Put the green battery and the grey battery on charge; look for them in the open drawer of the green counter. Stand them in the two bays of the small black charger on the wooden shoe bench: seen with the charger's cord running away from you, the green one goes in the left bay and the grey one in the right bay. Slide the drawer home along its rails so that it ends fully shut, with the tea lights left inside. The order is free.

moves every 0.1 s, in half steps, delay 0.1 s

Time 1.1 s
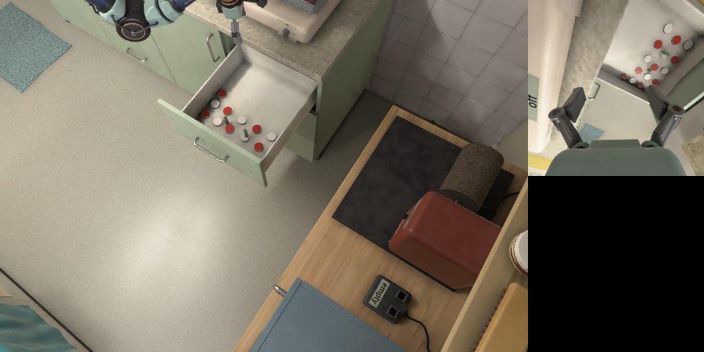C568 R461746471507600506491506401096e386715457

hold
B502500495
B507501482
B514502465
B520502449
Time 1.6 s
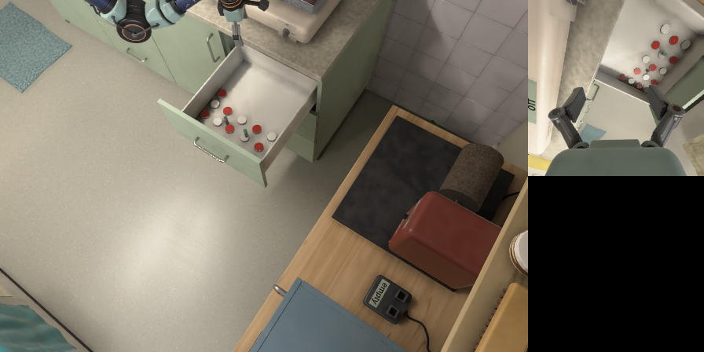C568 R465746464507600505486506401096e389715454

B524502439
B526502435
B526503434
B524502441
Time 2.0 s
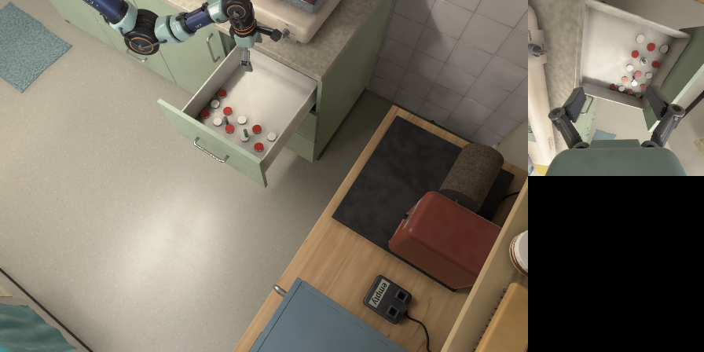C568 R474746436508600504467506406096e398714440

B519502452
B514501466
B506501483
hold
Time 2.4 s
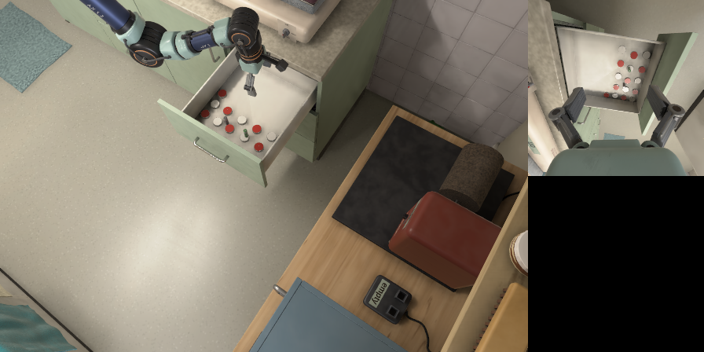C568 R477746419508600503457506410096e402714432

hold
hold
hold
R498508502496502496500
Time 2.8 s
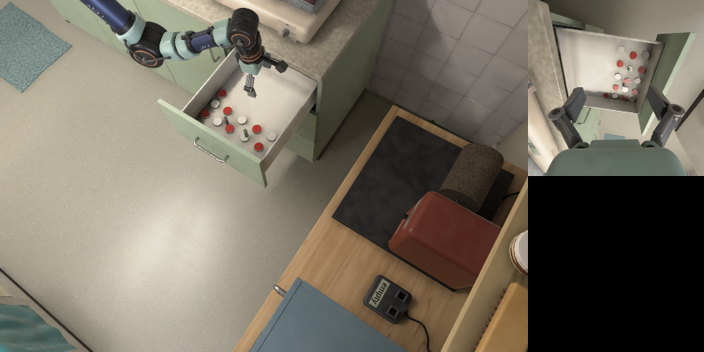C568 R477746420508600503458506410096e402715432

R496518504492506492488
R490534506488508486500
R488546506482510480478
R482562508478512474500
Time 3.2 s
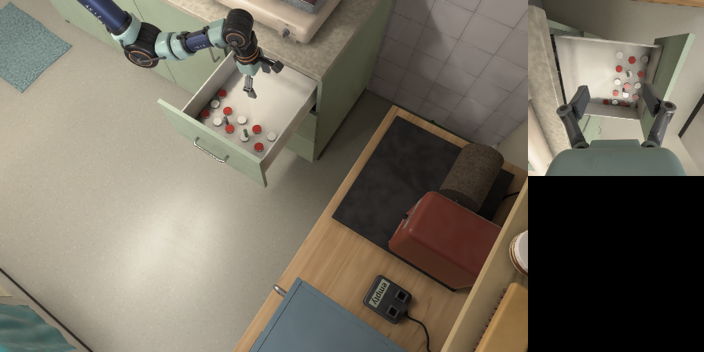C568 R476753421517598494453503412076e393718435

R478572506478512472484
R468586502478508470500
R464594500480506470481
R456600499484504474500
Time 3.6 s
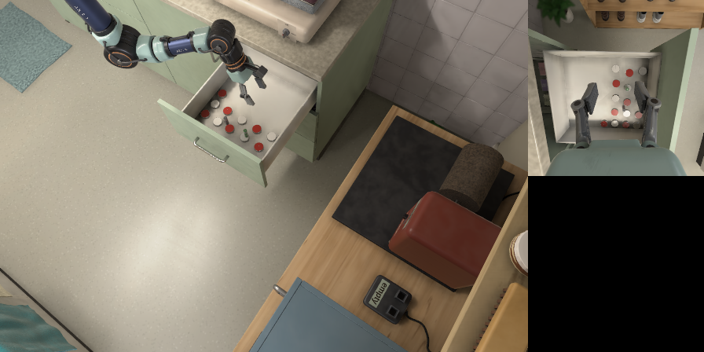C568 R470771421536590477447500415055e373722439

R456600497486504476481
R456598499486504480500
R452600499488506482500
R456590497492504486500
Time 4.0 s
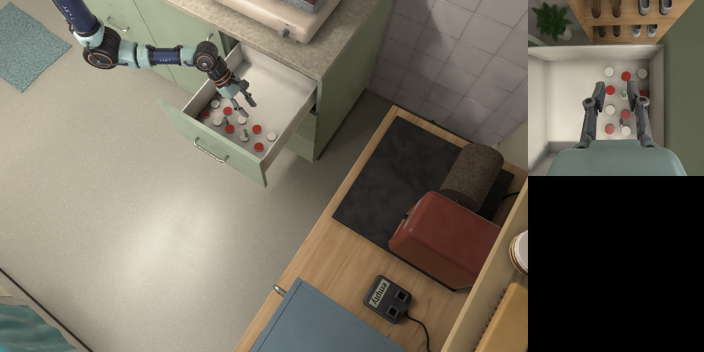C568 R461792421548581467444500417036e360722439

R458582497494502488500
R470562498494500492500
R480540498496500496500
R492518500
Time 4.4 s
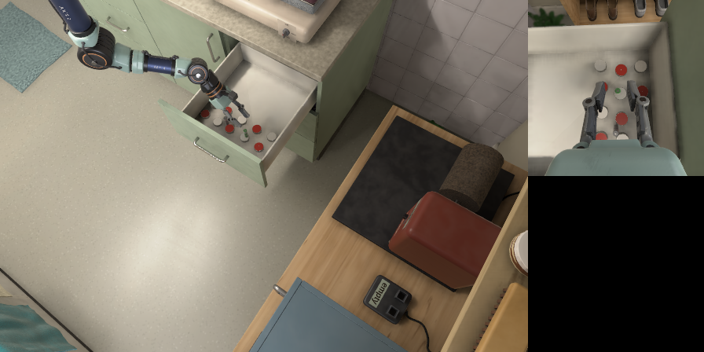C568 R454805420552577463443500418036e357722439

R494506500
R498500500
hold
R502502500
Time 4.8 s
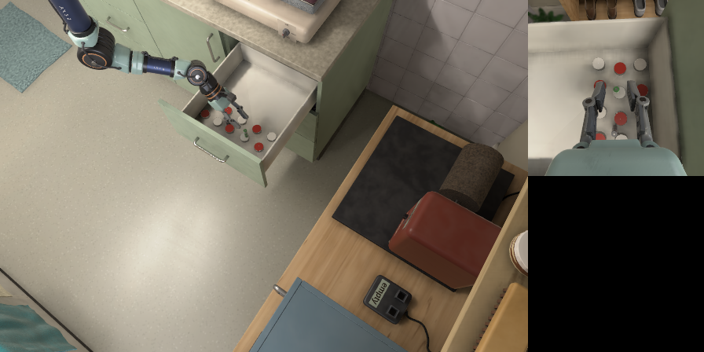C568 R454806420552577463443500418036e357722439

R504512498
R506526496500500498500
R506544494
R508558492500500500500
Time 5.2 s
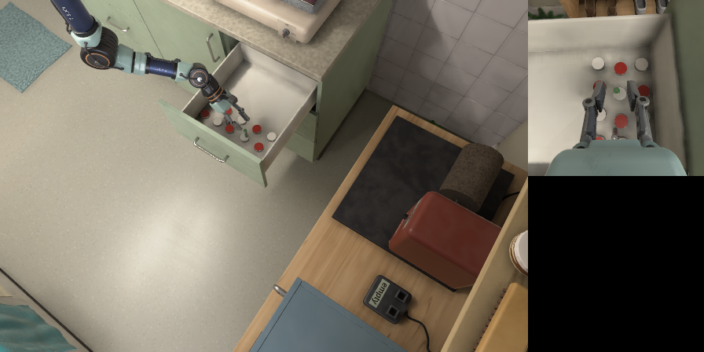C568 R455811419553576463443500418036e361723439

R508556494
R504548498
R500534500
R500522500
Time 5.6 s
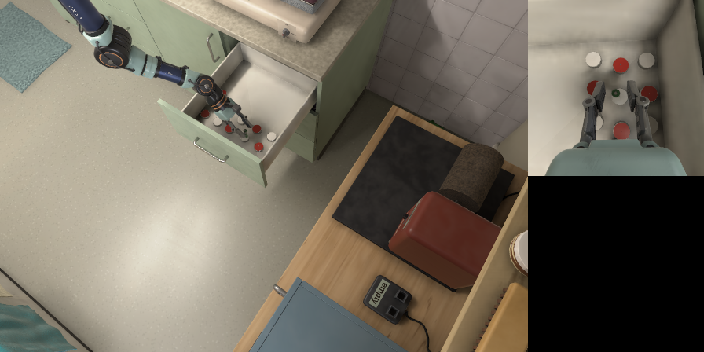C568 R456822418553576463443500418036e371722439

R500516500
R498514500
R500508500
hold
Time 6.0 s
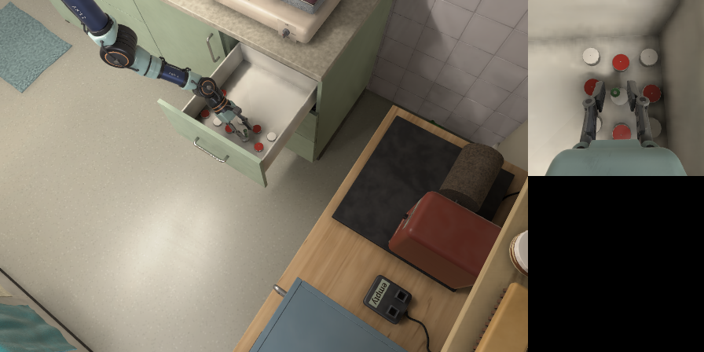C568 R456824418553576463443500418036e375722439

hold
R500500500500500500464
hold
hold
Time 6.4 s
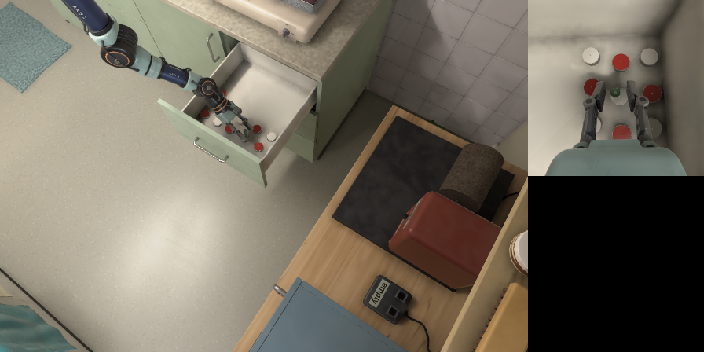C568 R456825418553577463443500418027e375722439

hold
hold
hold
hold
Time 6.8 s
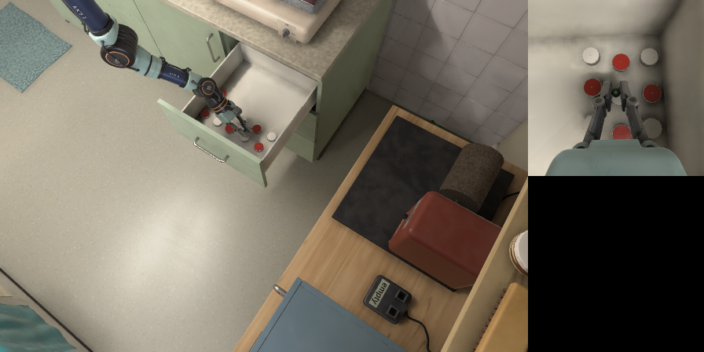C568 R456825418553577463443500418013e375722439

hold
R500492500
R500482500
R500472498
R504460498
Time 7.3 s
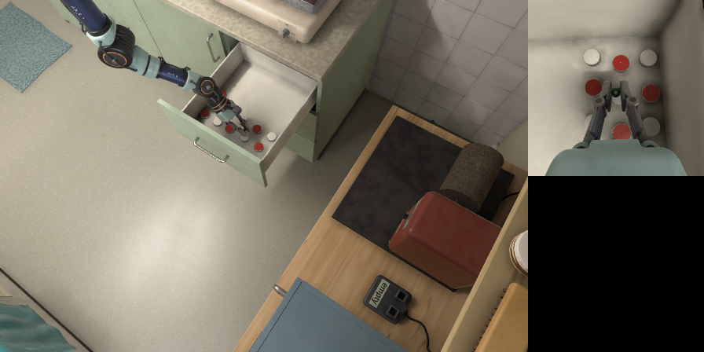C568 R456821418553577464443500418013e371723439

R506440494
R510420490
R518410484500502500500
R526404480
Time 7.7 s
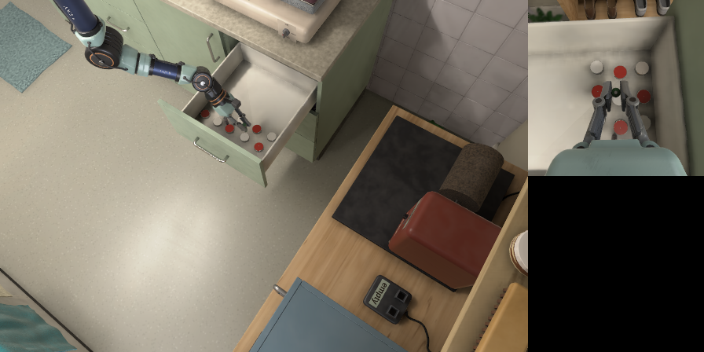C568 R458805416552577464443500418013e361723439

R534406472
R538408466498502500500
R544412463
R548418461498504500500
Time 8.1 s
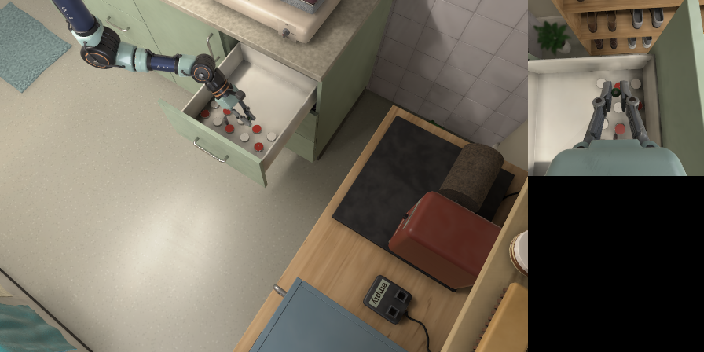C568 R466786410552577463442500418013e362723440

R553422455
R559426453500504498500
R561432451
R561436451500502500500
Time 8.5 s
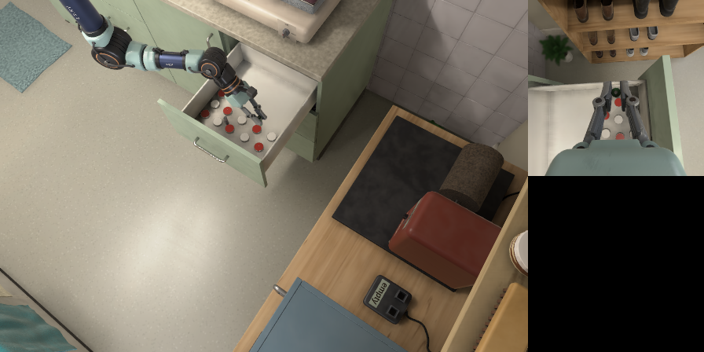C568 R478770400552577462440501420013e373722438

R557444453498504500500
R549456459
R538468468
R526478478
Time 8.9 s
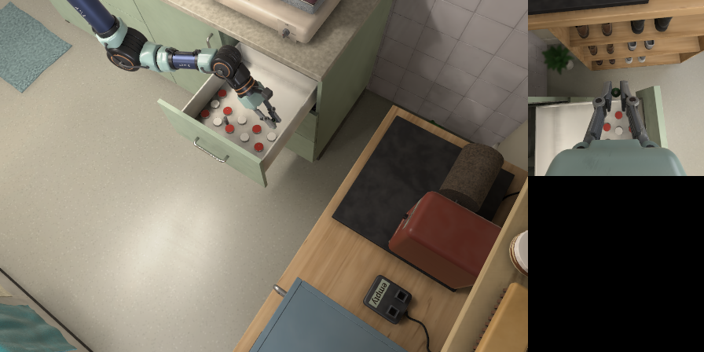C568 R488760391551576461439500421013e385720434

R512490490
hold
hold
hold
B504500500
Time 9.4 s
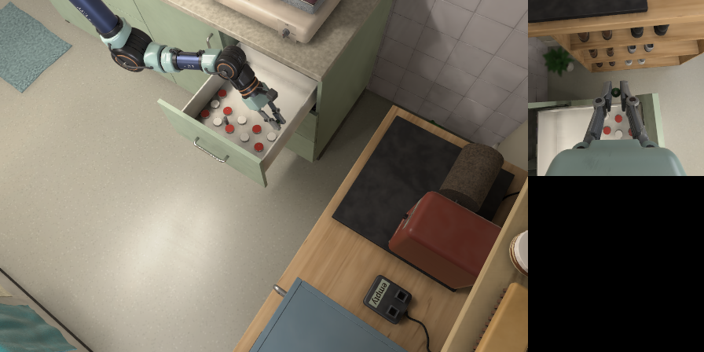C568 R490759390551576461439500421013e387720433

B511499500
B520498500
B528498500
B535498500
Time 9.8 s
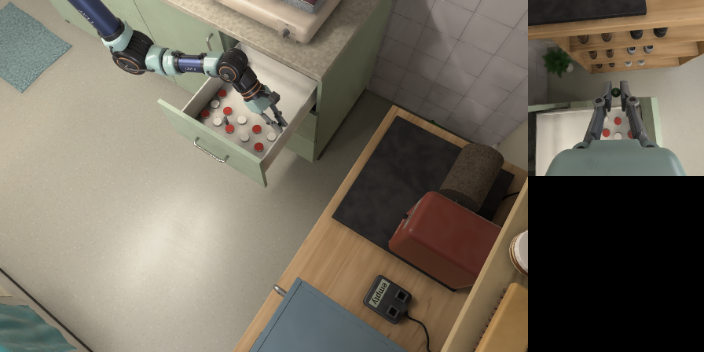C568 R493759385551576460439500421013e390720427

B543497499
B549496499
B554496500
B559496500
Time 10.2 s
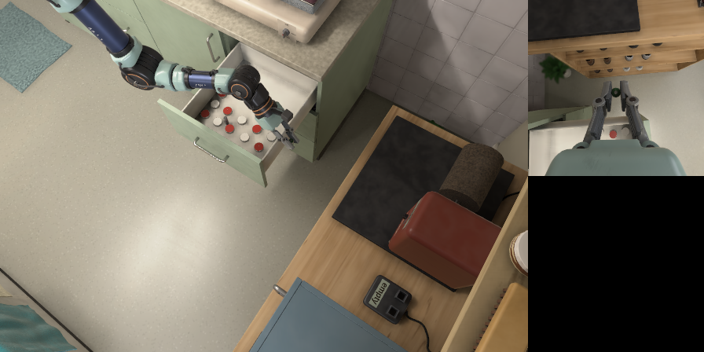C568 R503759369551576460439500421013e401720409

B563496499
B568496499
B569495499
B569495500
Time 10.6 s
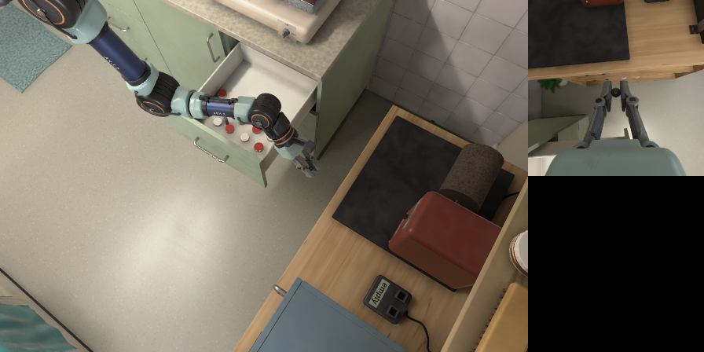C568 R517759344551576460439500421013e416720385

B570495500
B570495499
B570495499
B567496499
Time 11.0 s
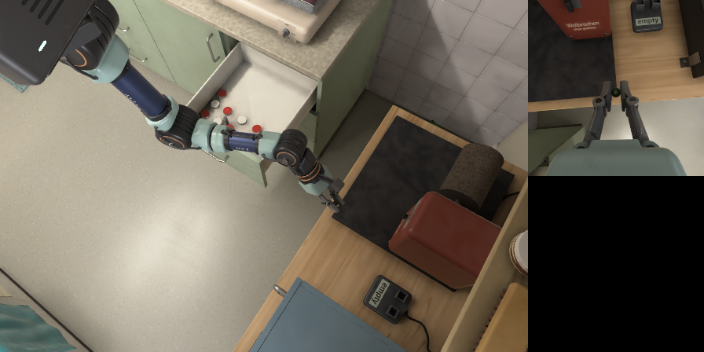C568 R533759317551576460439500421013e432720358

B563496500
B560496500
B556496500
B550496499
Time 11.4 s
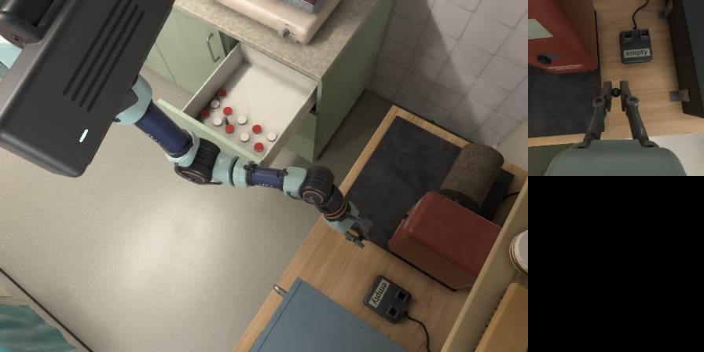C568 R547759294551576460439500421013e445720336

B543497499
B537497500
B528498500
B521499500
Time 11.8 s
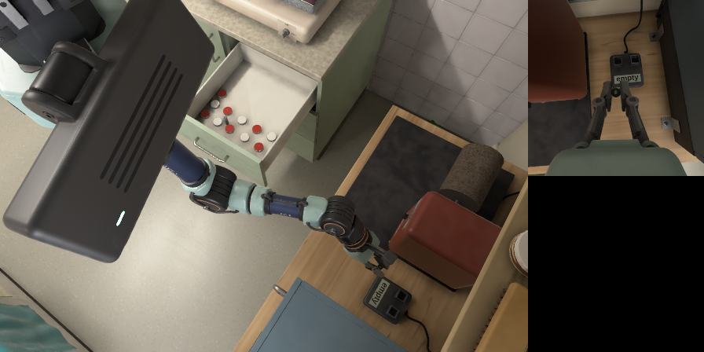C568 R556759279551576460439500421013e454720322

B513499500
hold
hold
hold
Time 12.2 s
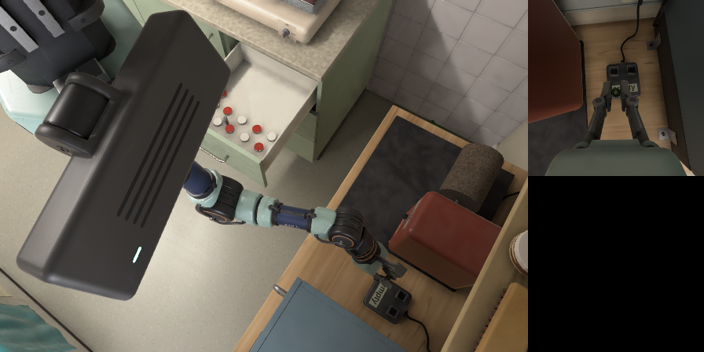C568 R558759274551576460439500421013e455720319

hold
hold
R510506492
R522512484
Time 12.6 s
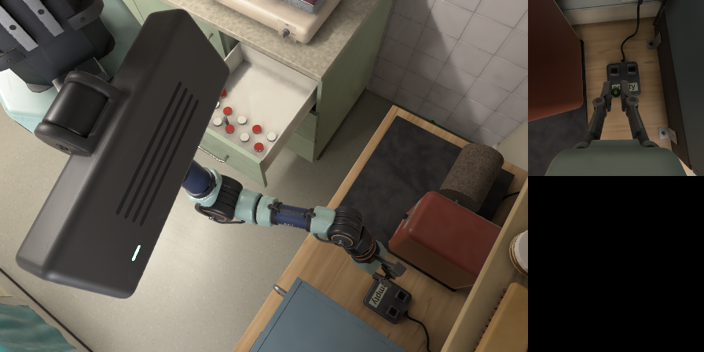C568 R559760274551576460438500421013e456720318

R538520474
R548530469
R550536465
R544538469
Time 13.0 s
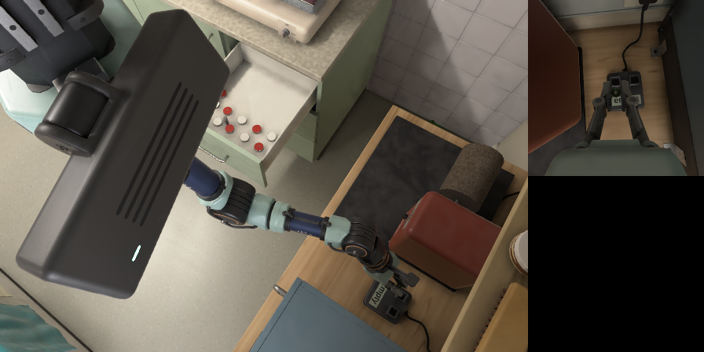C568 R568766268551576460438500421013e466716314

R530534480
R514526490
R502516498
hold
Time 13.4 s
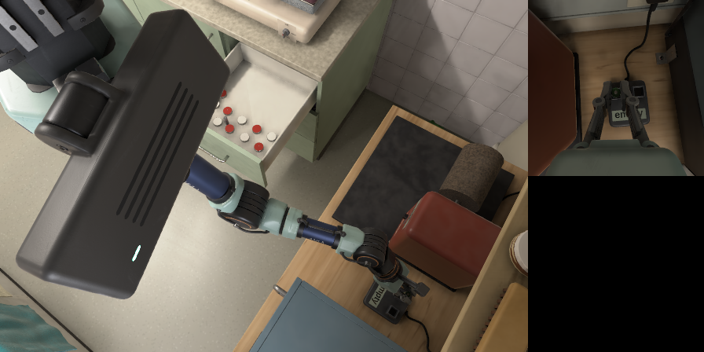C568 R573771265551576460438500421013e472713312

R500500500
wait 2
R502510500
R502520500
R502522500
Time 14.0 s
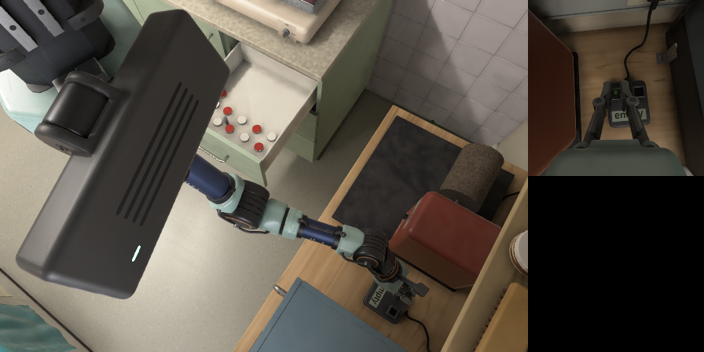C568 R573773265551576460438500421013e473713312

R498520500
R498520500502500502500
R496518500
R498516500
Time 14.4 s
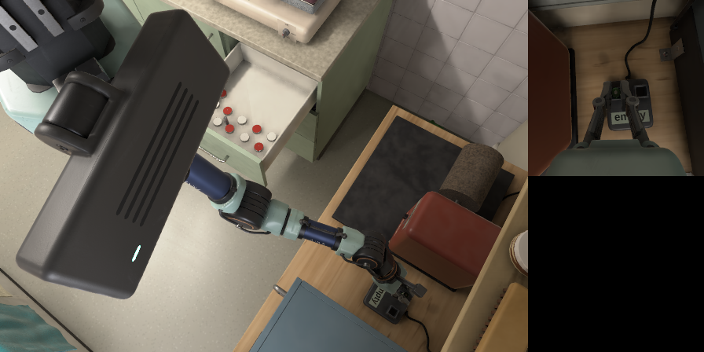C568 R573777265550577461438500421013e474712311

R496520502
R494524502500500502500
R494522502
hold
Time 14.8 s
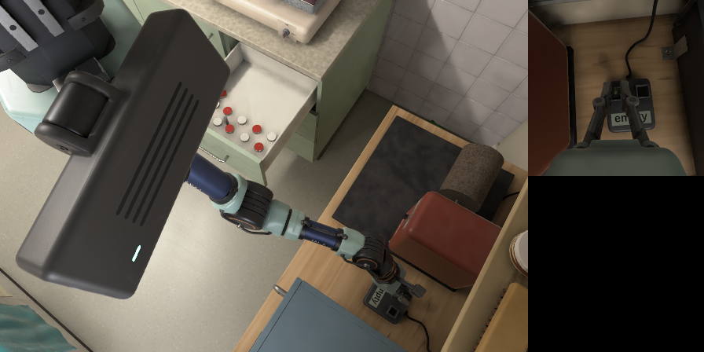C568 R573779265551576460439500421013e474712311

R494514502
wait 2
R494514500
hold
R494516502
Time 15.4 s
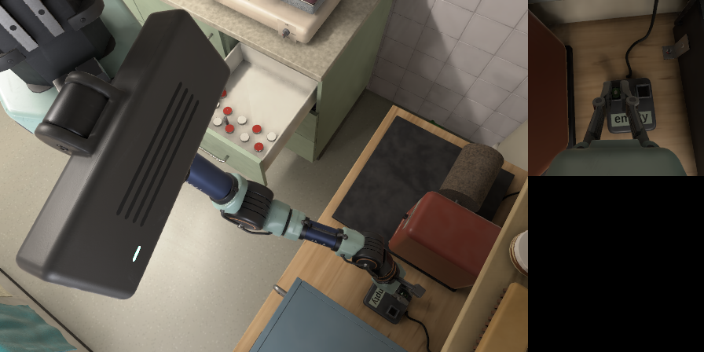C568 R573779265551576460439500421013e474712311

R492518502
hold
R492514502502500504500
hold
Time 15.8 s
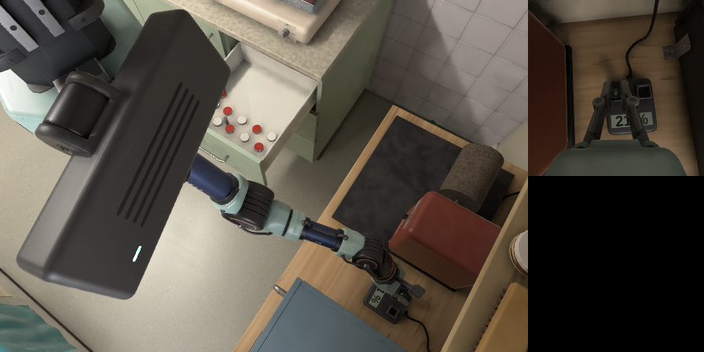C568 R573780265551576460439500421013e475712311

hold
R496506502500500502500
R500500500500500500519
hold
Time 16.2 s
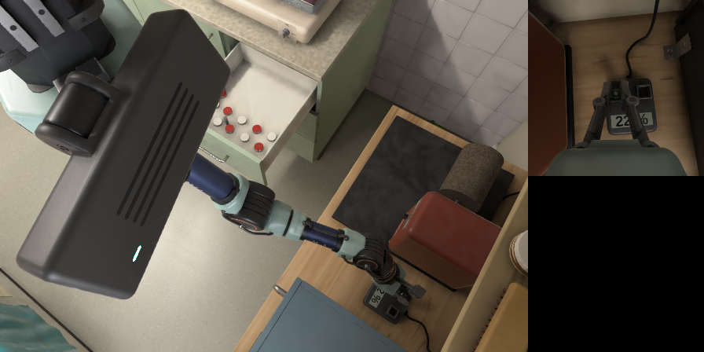C568 R573780265551577460439500421013e475712311

hold
hold
hold
hold
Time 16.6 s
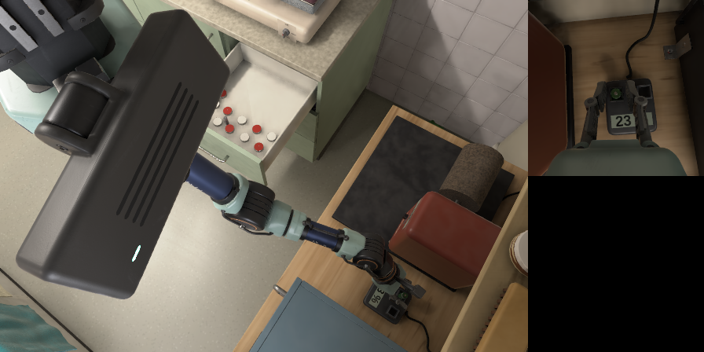C568 R573780265551577460439500421032e475711311

hold
hold
R500498500
R496484502
R490470506
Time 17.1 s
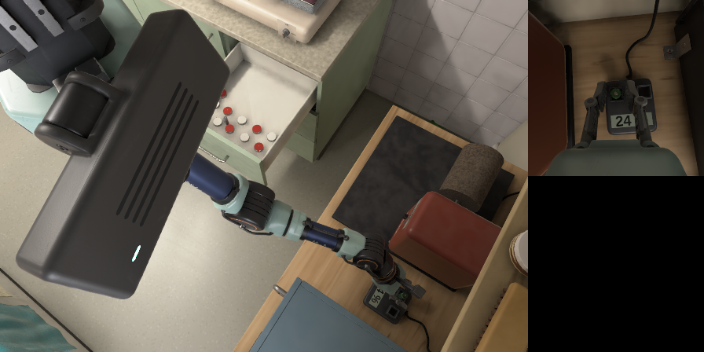C568 R573780265551577460439500421032e474712311

R470458518
R450452529500498500500
R427458543
R415464551500498502500
